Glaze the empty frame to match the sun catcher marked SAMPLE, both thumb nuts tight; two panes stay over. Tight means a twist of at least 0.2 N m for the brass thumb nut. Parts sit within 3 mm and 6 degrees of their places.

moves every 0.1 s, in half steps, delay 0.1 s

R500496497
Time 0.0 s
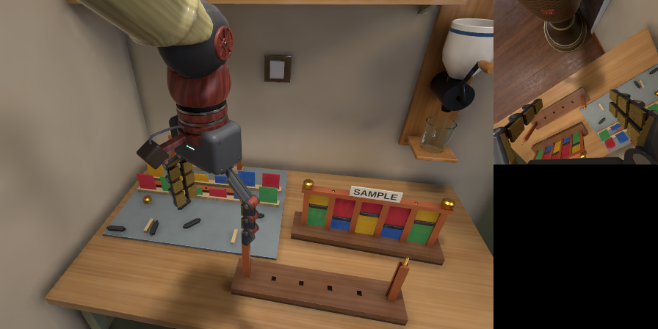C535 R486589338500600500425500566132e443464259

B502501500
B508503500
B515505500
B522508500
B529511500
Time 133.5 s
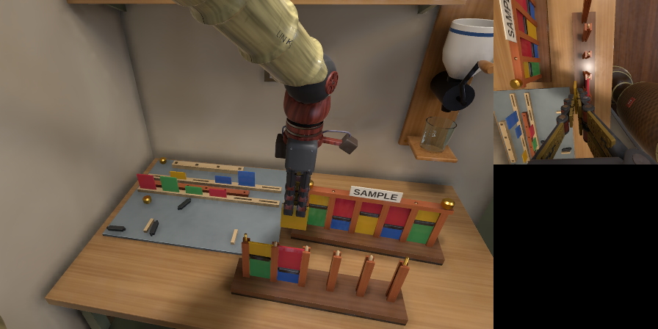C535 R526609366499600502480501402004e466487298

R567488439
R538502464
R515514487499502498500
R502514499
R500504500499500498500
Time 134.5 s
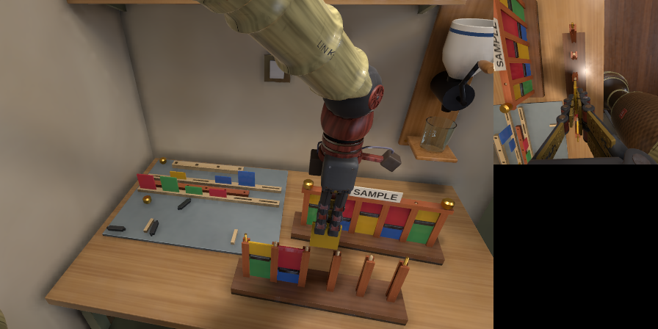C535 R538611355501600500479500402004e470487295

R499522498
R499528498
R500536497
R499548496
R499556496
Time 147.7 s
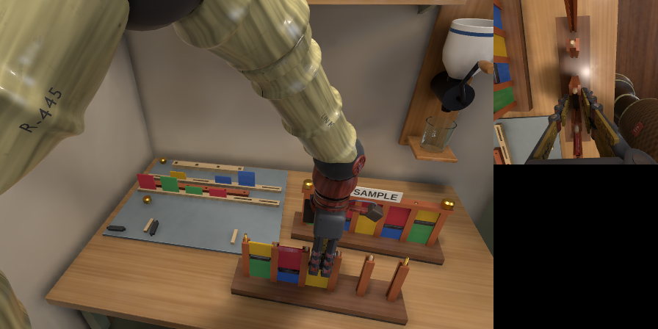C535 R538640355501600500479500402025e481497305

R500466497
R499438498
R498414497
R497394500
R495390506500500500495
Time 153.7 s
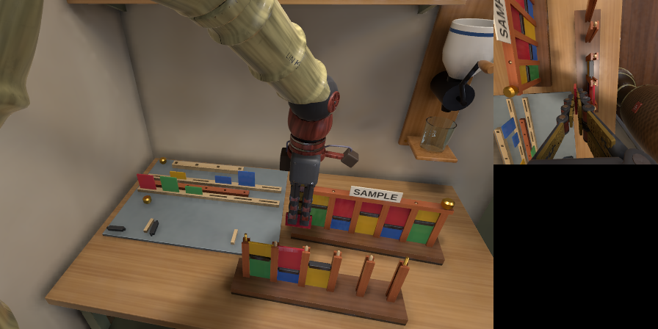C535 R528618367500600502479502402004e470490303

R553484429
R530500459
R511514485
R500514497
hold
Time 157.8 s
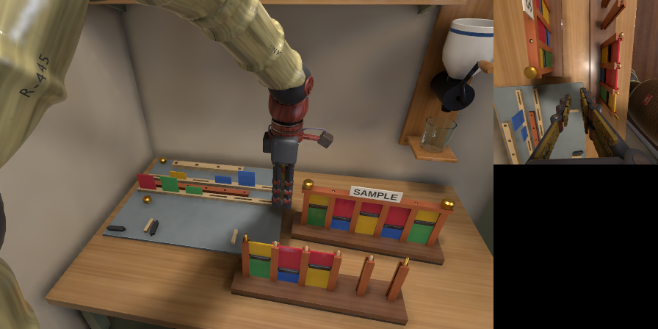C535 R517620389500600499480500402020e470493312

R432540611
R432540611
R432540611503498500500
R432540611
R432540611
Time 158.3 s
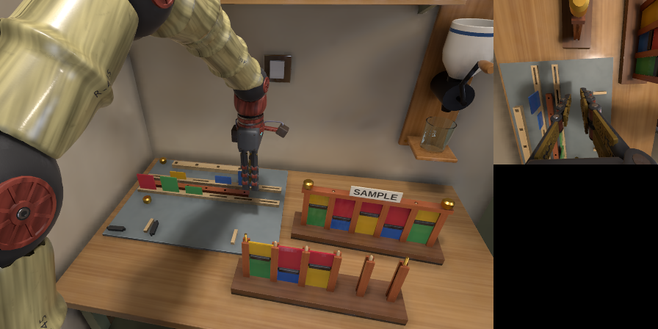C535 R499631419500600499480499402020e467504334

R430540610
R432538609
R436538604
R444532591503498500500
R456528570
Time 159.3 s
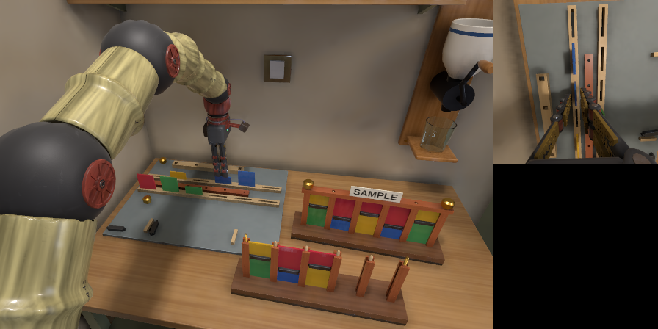C535 R477647456500600500481500402020e459531362

R499498498
hold
hold
R500502497
R500512497
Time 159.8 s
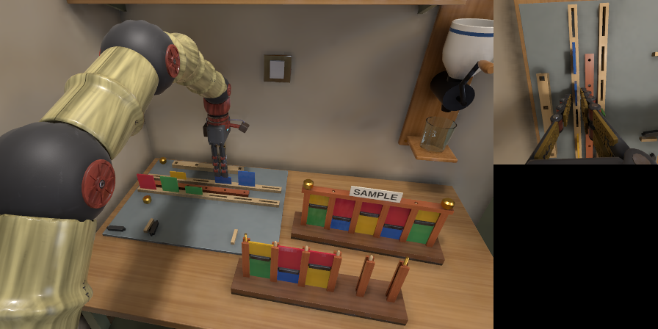C535 R477648456500600500481500402020e459531362

R499528498
R499536498500500500480
R499530496
R500518497501500502500
R499506496
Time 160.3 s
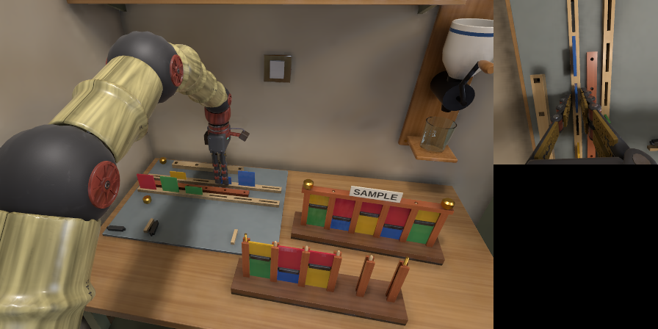C535 R477656456500600500481500402020e459536364

hold
hold
hold
hold
hold
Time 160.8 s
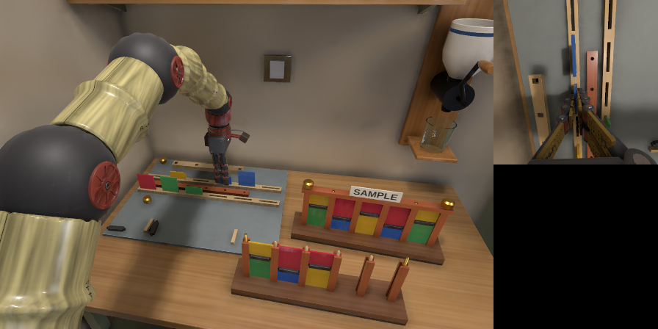C535 R477656456499600500481500402004e460536364

R500482497
R500462497
R500430497
R503406493
R519394475
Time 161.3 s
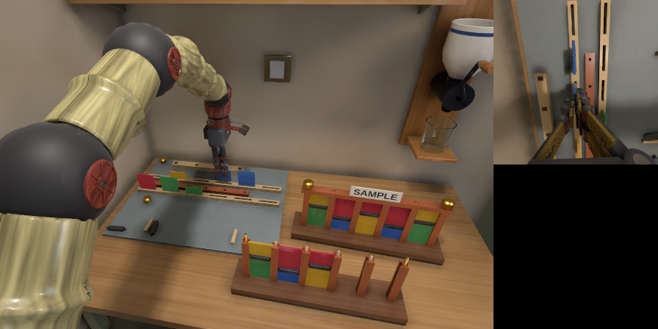C535 R477647456499600501481501402004e459532362

R537404448
R557428421
R572450403
R578468392497502500500
R578478389
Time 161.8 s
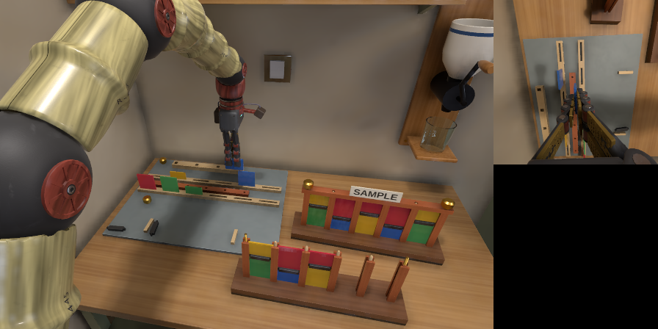C535 R490628438499600501481501402004e463514348

R580480388
R581482389
R580480388
R580482388
R580480388
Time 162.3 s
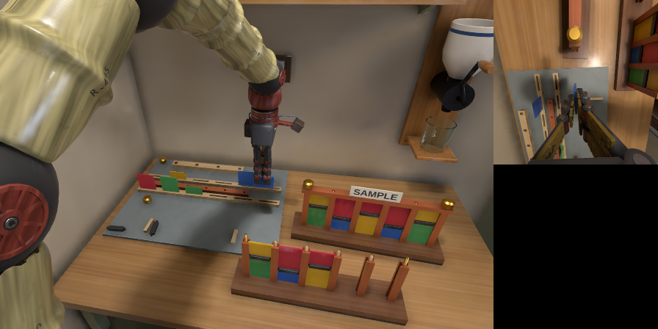C535 R511623410499600501480501402004e470502329

R580482388499502498500
R581482389
R581482389
R581482389
R581482389
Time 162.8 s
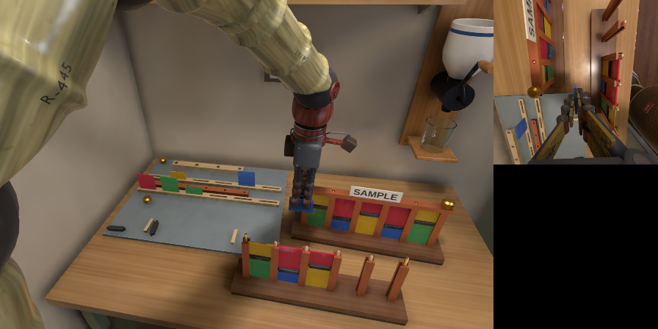C535 R532619381500600501480501402004e475495312

R580482391
R576482393
R565486408
R552490427
R530504459
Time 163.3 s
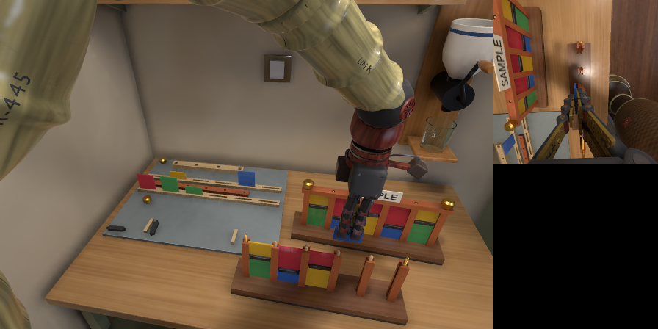C535 R551615355500600501479501402004e480492300

R511516485
hold
R498502501
hold
R498498497
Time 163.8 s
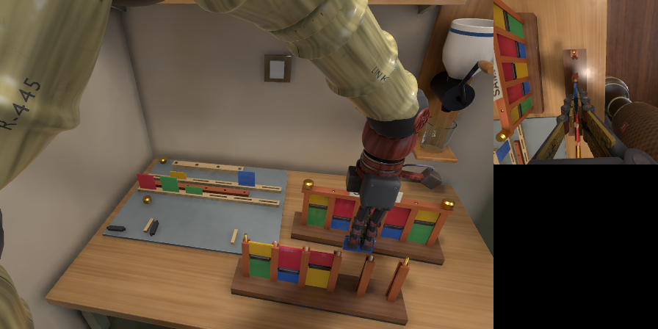C535 R554618352500600500480500402004e482492299

hold
hold
hold
R498498501
hold
hold
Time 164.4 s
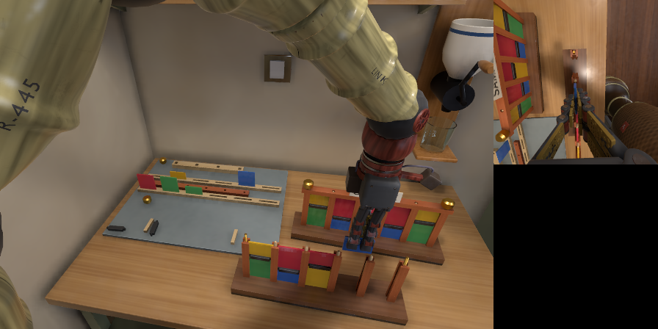C535 R554618352500600500480500402004e482492299

hold
R499504498501502502500
R497512500
R497520500
R497522500
R498528497
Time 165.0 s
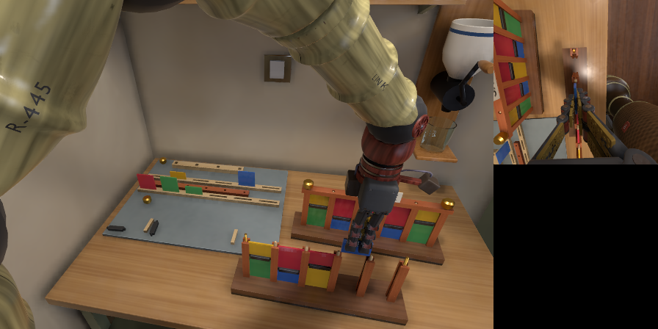C535 R554621352499600501479500402004e483493300

R498534497
R499546498500500500500
R499556498
R499562498
R499560498
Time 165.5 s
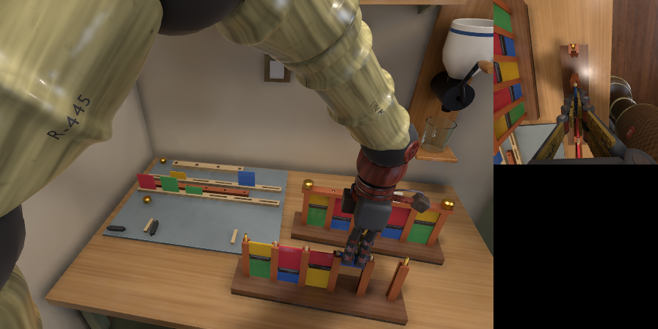C535 R554633352499600500479500402004e488498303

R498562497
R498560497
R499550498
R499536498
R499524498
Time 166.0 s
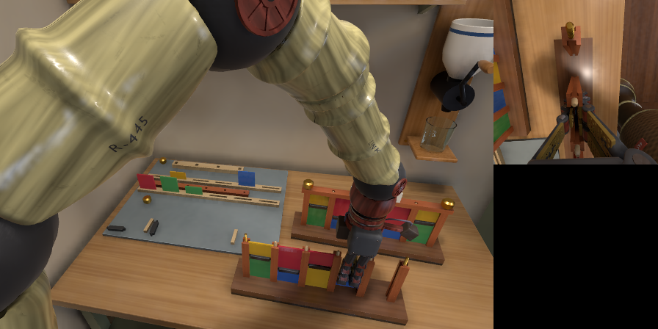C535 R554649352499600500479500402004e494505308

R496516498
hold
hold
R499502498
hold
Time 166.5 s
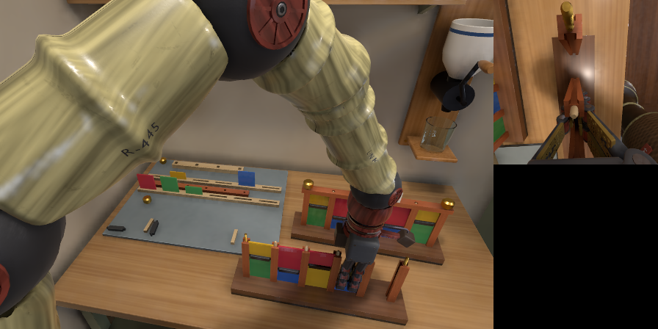C535 R554653352500600501479501402004e496507309

R499498498
hold
hold
hold
R499496498
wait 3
R499496498500500500510
hold
hold
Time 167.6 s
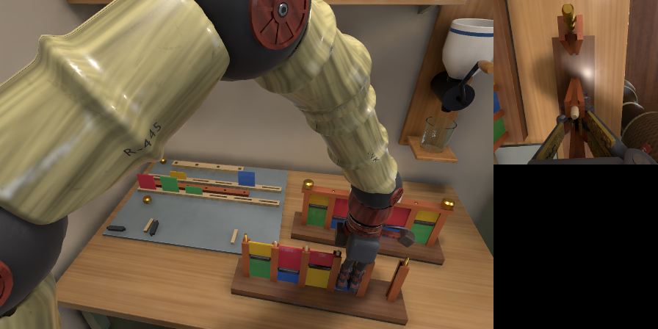C535 R554653352499600500479500402004e496507309

hold
hold
hold
hold
hold
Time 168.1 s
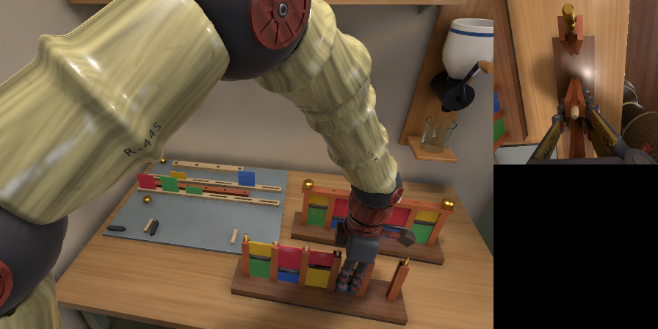C535 R554653352499600500479500402016e496507309

R499486498
R499470498
R499436498
R499408498
R499388498
R497382500
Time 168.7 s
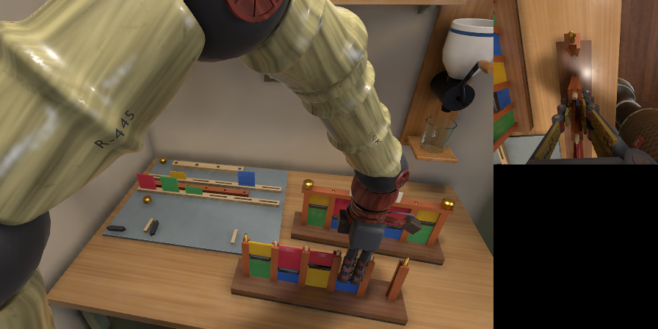C535 R554641352499600501479500402016e491501306

R500378500
R500378500
R496380501
R488382504498500501510
R466390511
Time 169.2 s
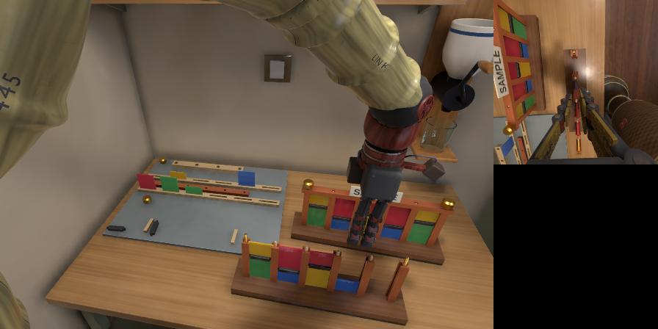C535 R553610352500600501479501402016e479490297

R439406521
R407448531501498502500
R385490539501496502500
R378524542
R381540542498498501500
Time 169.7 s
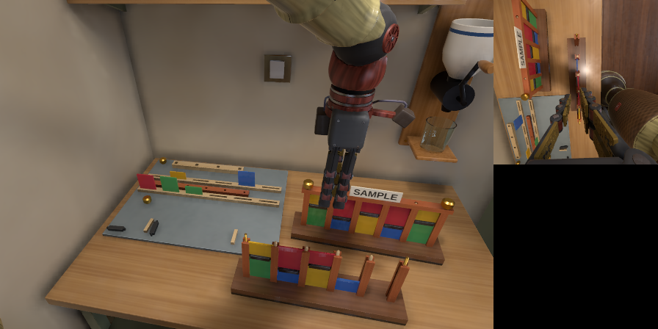C535 R535593358500600501480501402025e464483291

R382550541
R381550539501498502500
R380550538
R382548537502498503500
R383548538502496503500
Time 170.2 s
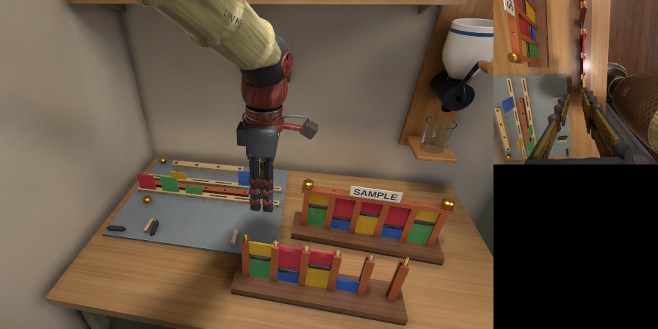C535 R503605370501600499481500402026e456483292

R384550540
R382550541501498502500
R381550539
R381550539
R383550538502498503500
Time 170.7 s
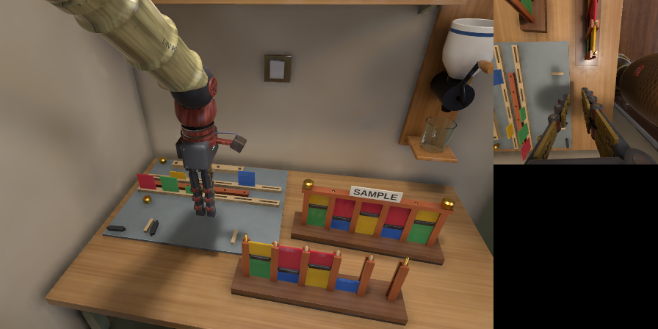C535 R472619381501600499484499401026e450486301

R383550538
R383550538502498503500
R381550539501498502500
R381550539501498502500
R381550539502498503500
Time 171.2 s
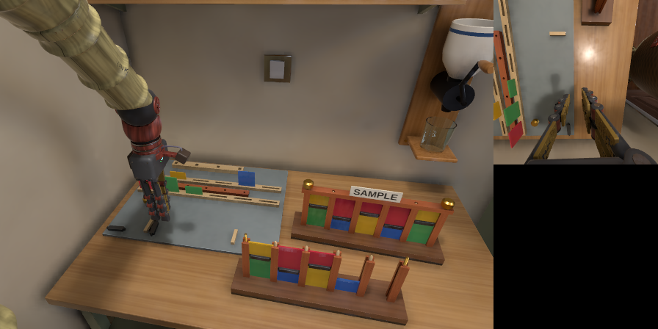C535 R441632392501600499485499401026e441492315

R383548538502498503500
R385548539502498503500
R390546538502498503500
R405540532502498503500
R426532523
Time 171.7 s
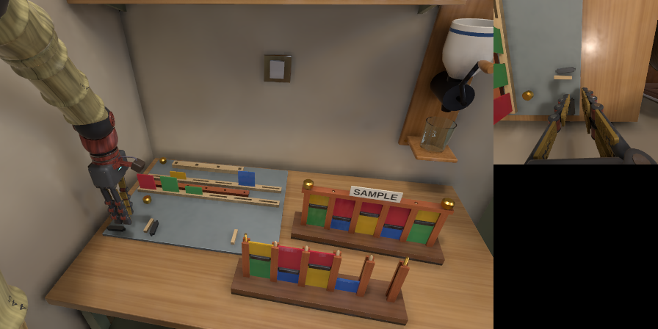C535 R411646403501600499487499401026e428503330

R459528511
R485522503
R499512498
hold
hold
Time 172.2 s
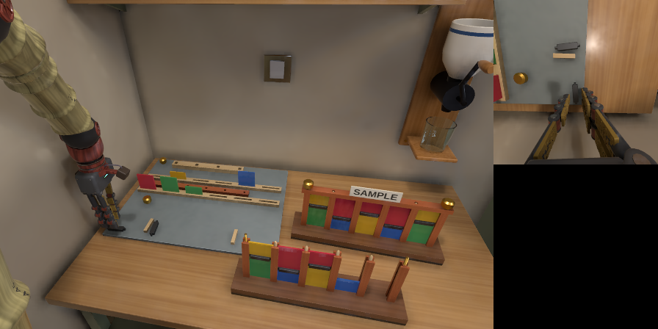C535 R401653406500600500488500401026e422508336

R500498497
hold
hold
hold
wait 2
R500504497502498499500
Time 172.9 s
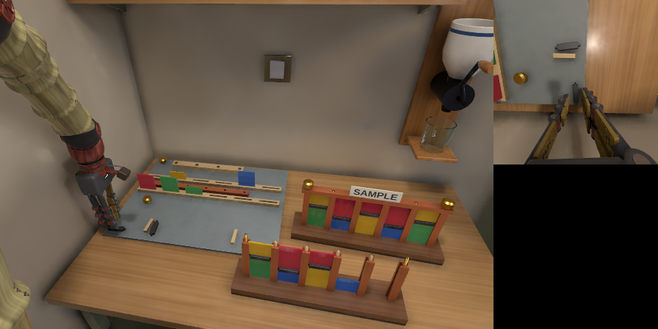C535 R401653406499600500488500401026e422508336

R500512497
R500522497
R499526498499500498482
R500524497
R500516497
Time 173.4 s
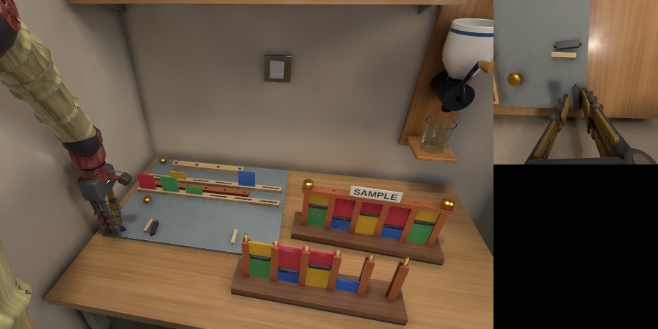C535 R401659406501600500489500401026e421511338

R501506494503500500500
hold
hold
hold
hold
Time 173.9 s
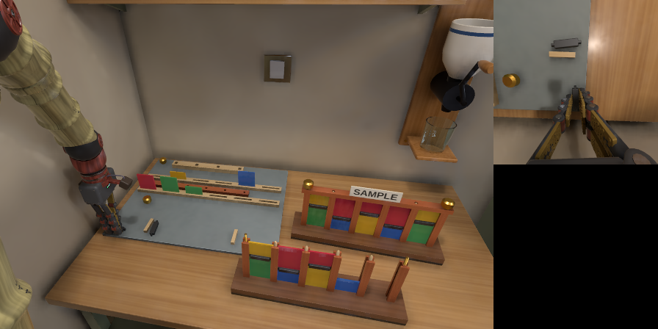C535 R401661406500600501489501401013e421512339

hold
hold
R500482497
R499462498
R499430498
R502406496
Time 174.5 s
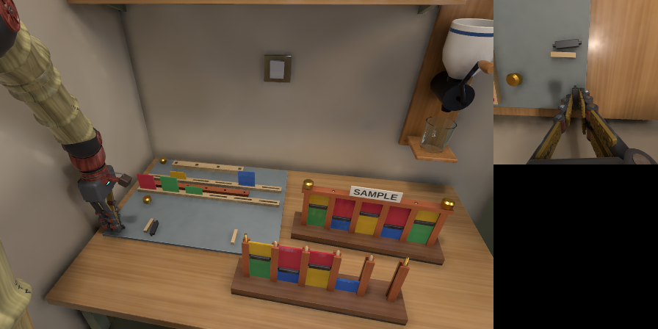C535 R401657406500600501489501401013e421510337

R519392492
R539394485
R569410473497502500500
R597432464
R615456456
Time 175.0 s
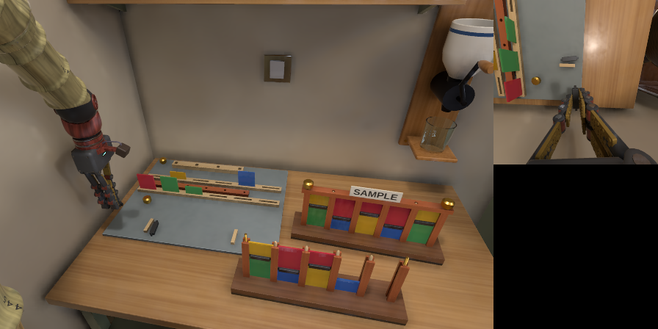C535 R408633404500600501488501401013e428497323

R625470452499504498500
R626478450
R628480452499502498500
R628482452499502498500
R628482452
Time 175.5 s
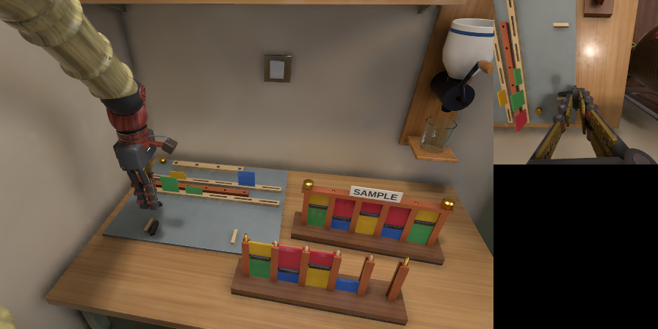C535 R441625392499600501486501401013e442489310

R628482452498502497500
R629482451498502497500
R629482451
R628482452500502497500
R628482452500504497500
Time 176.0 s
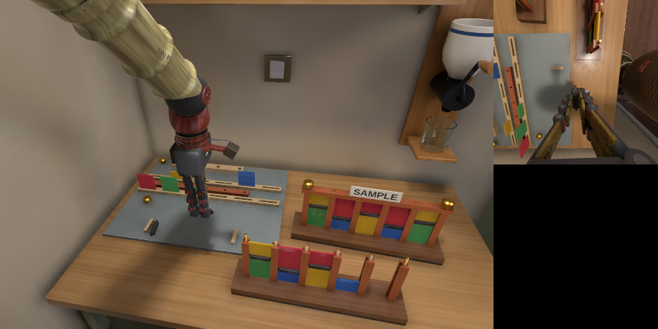C535 R474621380499600501484500401013e451487301

R628484452
R628484452498502497500
R628484452498502497500
R629482451
R629480451499502498500
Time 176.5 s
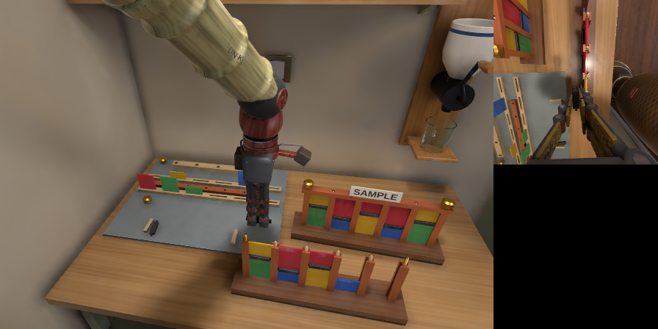C535 R508617368499600501482501402013e461486297

R629482451499504498500
R628484452
R626486453
R617494457498502497500
R585520468
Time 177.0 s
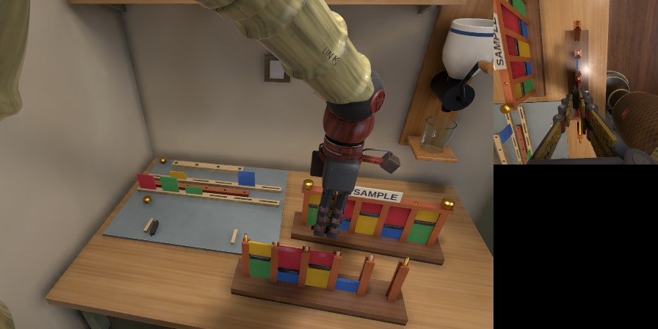C535 R541613356499600501480501402013e474489297

R547546480
R518546490
R503530498
R497514500
hold
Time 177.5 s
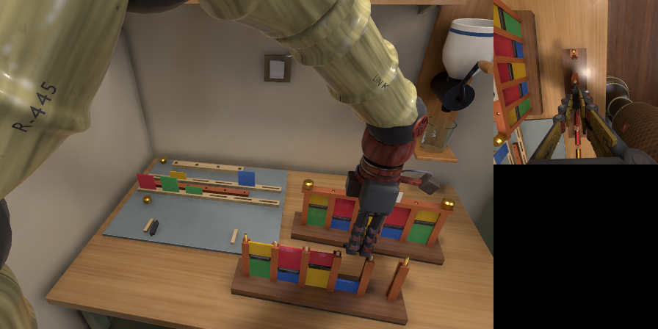C535 R554621352500600500479500402013e483493300

hold
hold
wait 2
R497496500
hold
hold
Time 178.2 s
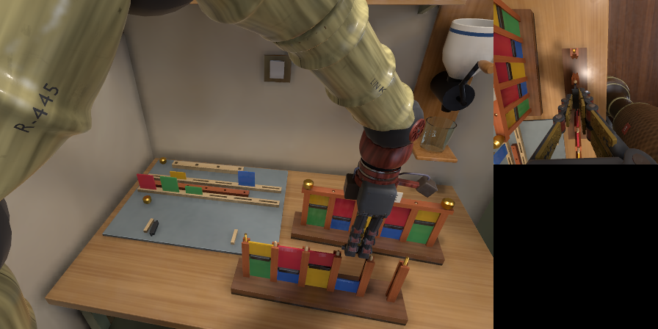C535 R554622352500600500479500402013e483494300

hold
R498504497
R498514497502500499500
R498522497
R499526498
R499536498
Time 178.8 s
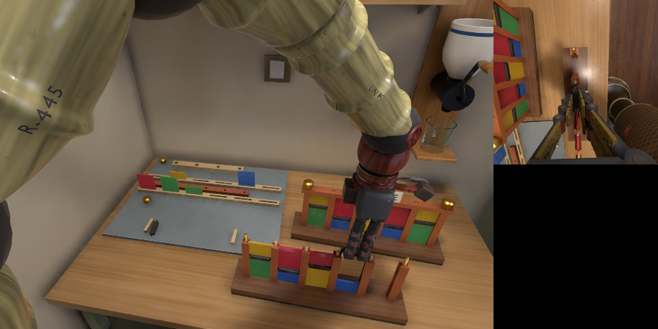C535 R554625352501600500479501402013e484495301

R499546498
R499556498
R499560498
R498556497
R498544497
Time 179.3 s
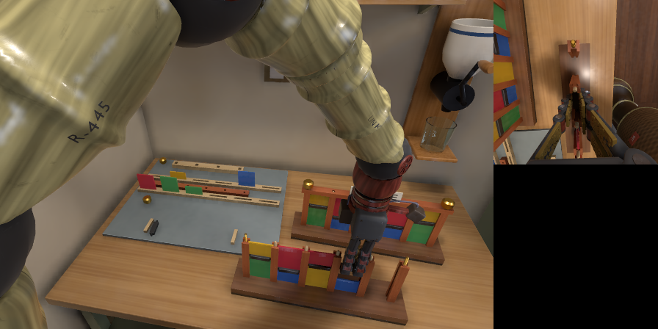C535 R554639352500600500479500402013e490500305

R499528498
R497518500
hold
hold
hold
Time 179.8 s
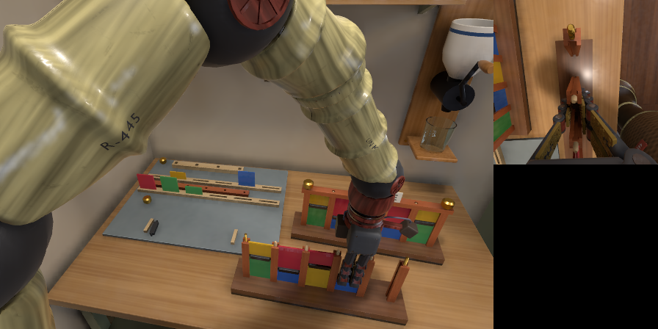C535 R554647352501600500479501402013e493504307

R499500498500500500511
hold
hold
hold
hold
R499498498
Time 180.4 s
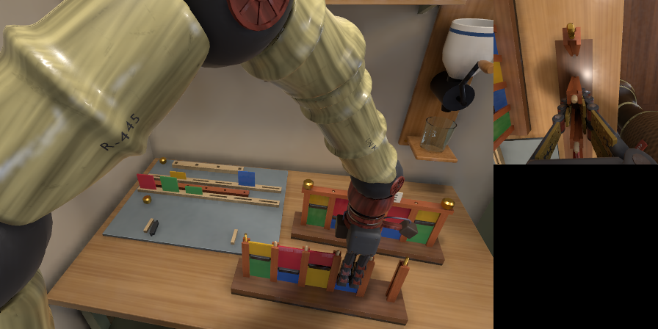C535 R553647352501600500479500402017e493504307

hold
hold
hold
hold
R499482498
R499464498
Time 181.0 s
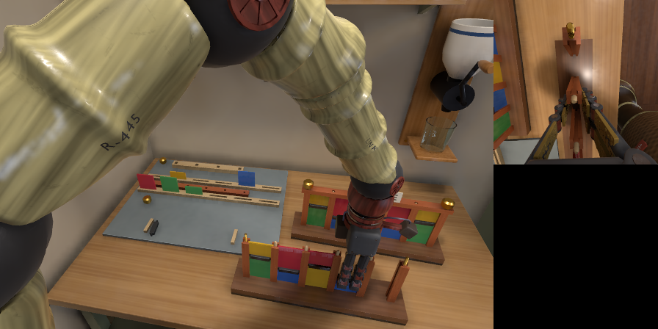C535 R554647352501600500479500402024e493504307

R499432498
R498410497
R499390498
R496384501
R485384510
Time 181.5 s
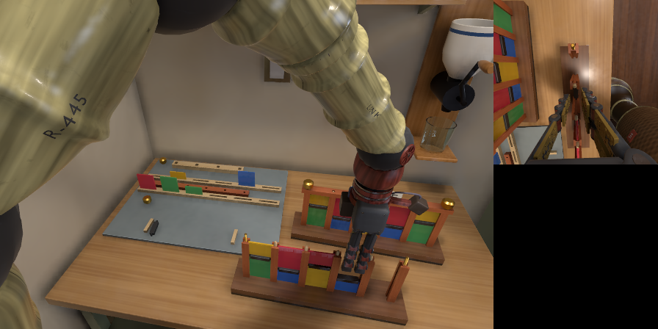C535 R554629352501600501479501402024e485496302

R469392522498500501496
R440416540
R415442557
R397476569
R391498574
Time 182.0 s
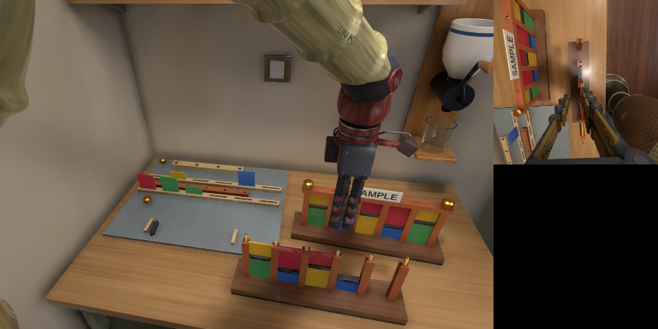C535 R542605360502600500479500402024e472487297

R391516574
R392520573
R390520572
R390520572
R391520574
